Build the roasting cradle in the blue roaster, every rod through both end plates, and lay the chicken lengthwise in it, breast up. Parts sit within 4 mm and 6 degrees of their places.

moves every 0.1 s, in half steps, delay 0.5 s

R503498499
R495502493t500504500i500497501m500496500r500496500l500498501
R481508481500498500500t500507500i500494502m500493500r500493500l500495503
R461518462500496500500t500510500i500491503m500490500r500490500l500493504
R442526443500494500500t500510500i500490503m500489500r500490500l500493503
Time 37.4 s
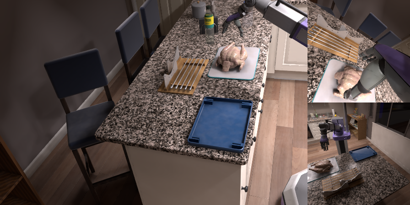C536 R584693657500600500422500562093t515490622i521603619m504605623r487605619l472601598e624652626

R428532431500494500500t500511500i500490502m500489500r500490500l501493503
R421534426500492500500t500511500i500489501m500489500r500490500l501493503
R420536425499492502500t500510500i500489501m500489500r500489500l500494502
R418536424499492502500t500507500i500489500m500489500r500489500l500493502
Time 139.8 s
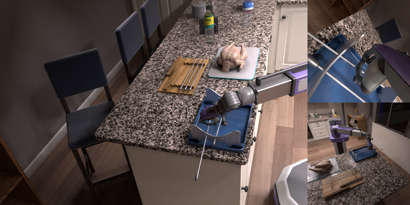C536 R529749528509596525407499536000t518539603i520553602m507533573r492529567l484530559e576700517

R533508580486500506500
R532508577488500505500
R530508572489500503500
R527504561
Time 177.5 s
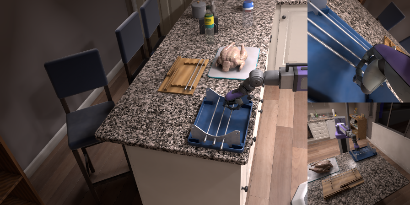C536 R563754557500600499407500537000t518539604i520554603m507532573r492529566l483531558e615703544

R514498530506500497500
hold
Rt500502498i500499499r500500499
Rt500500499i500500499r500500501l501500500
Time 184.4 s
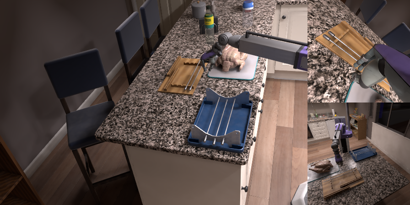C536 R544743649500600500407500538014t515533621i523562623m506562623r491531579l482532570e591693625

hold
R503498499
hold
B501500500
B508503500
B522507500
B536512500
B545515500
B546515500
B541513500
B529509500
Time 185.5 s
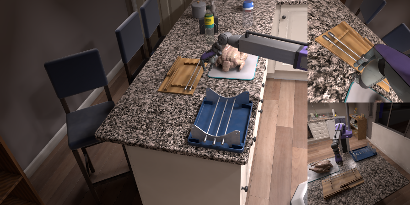C536 R542742650500600500407500538014t515533622i523562623m506562623r491531578l482532570e587693627

hold
hold
hold
hold
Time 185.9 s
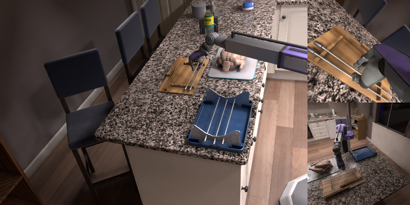C536 R525743656500600500407500538014t515533622i523562623m506562623r491531578l482532570e573693632

hold
hold
hold
hold
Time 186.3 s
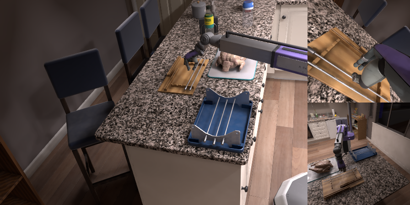C536 R521742658500600500407500538014t515533622i523562623m506562623r491531578l482532570e567693634

R502516501
R500536500
R500552500
R500554500
R502548501500498500500
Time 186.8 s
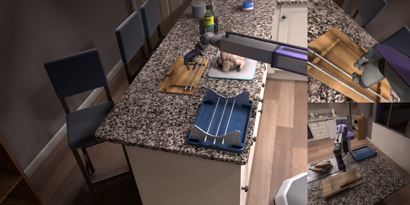C536 R520743658500600500407500538014t515533622i523562623m506562623r491531578l482532570e566693634

R503542499
R503522499
hold
hold
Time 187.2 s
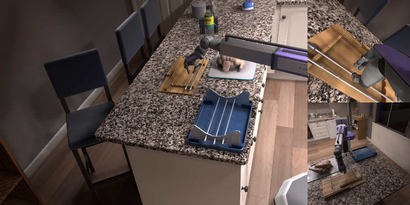C536 R520751658500600500407500538014t515533622i523562623m506562623r491531578l482532570e566701635

Rt500501501i500498500m500498500
Rt500504501i500495499m500495500
Rt500505500i500495499m500495500
Rt500506500i500496499m500495500
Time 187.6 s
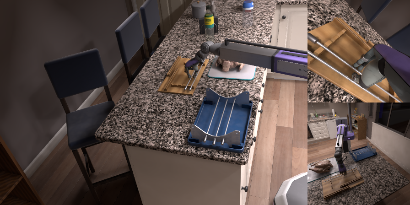C536 R520757658500600500407500537014t515533622i523562623m506562623r491531578l482532570e566706635

Rt500505500i500496499m500495500
Rt500500499i500496499
Rt500504498i500499500m500498499r500500499
Rt501507497i499499500m500497498r500499496l501499497
Rl501499496
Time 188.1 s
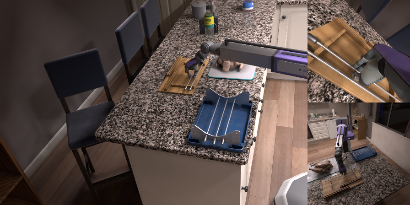C536 R520757658500600500407500537006t515537622i524557622m506558623r491531578l482532570e566706635

Ri499497499m499496498r500499496
Rm499495498r500499496l501499496
Rr500499496l501499496
Rr500499496
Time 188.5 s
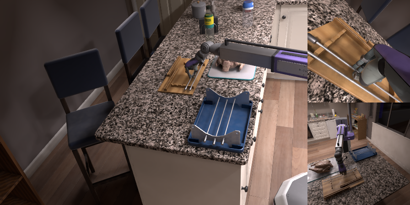C536 R520757658500600500407500537003t515538622i524556622m507556623r492531578l482532570e566706635

Rr500499496l501500498
hold
hold
R503480499
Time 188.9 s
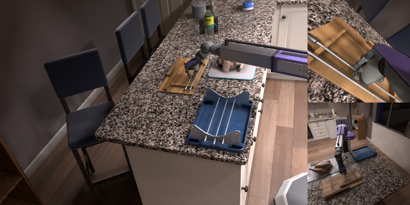C536 R520757658500600500407500537002t515539622i523556621m506556623r492530573l483531565e566706635

R503462499r500500498
R502446501
R502438501
R502424501
R502414496
R501406480
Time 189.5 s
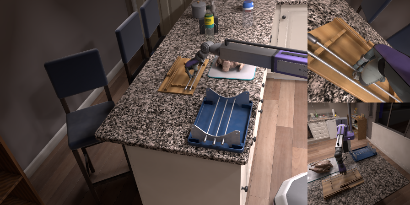C536 R520755658500600500407500537002t515538622i523556621m506556623r492529570l483531562e566703635

R500410457501500503500
R498434425
R496460399502500505500
R494480385502500505500
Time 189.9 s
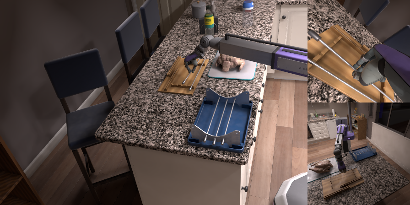C536 R520743658500600500407500537002t515538622i523556621m506555623r492529569l483531561e566692635

R493488379502500505500t499506498r500500498
R494492380502500505500
R494492380
R494492380500498504500
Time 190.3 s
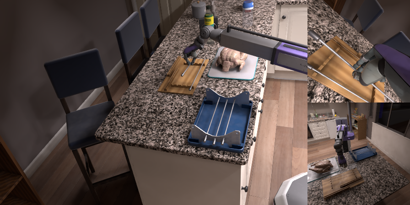C536 R519729651499600500407499537002t515538622i523556621m506555623r492529569l483531561e567682628

R493492382502498505500
R494490380502500505500
R494490380502500505500
R494490380500500504500
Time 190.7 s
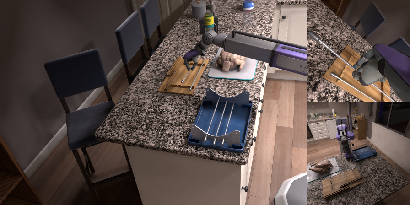C536 R518727625495600502407495537002t515538622i523556621m506555623r492529569l483531561e569681601

R495492383502498505500
R495490383502498505500
R495490383502500505500
R496490381500500504500
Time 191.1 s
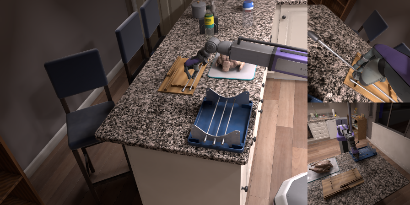C536 R516725602492600504408492537002t515538622i523556621m506555623r492529569l483531561e570681580

R494492380500500504500
R494492380500498504500
R493492382502498505500
R495492383502498505500
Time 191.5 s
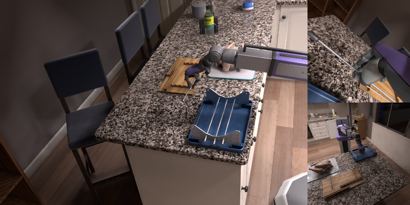C536 R514724579489599505408488536002t515538622i523556621m506555623r492529569l483531561e571681560

R495492383501500507500
R494492385
R494492393500500504500
R497492415
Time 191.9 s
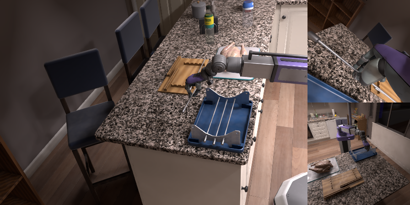C536 R513723555486599506408485536002t515538622i523556621m506555623r492529569l483531561e572681540

R500494439501498503500
R500496469
hold
hold
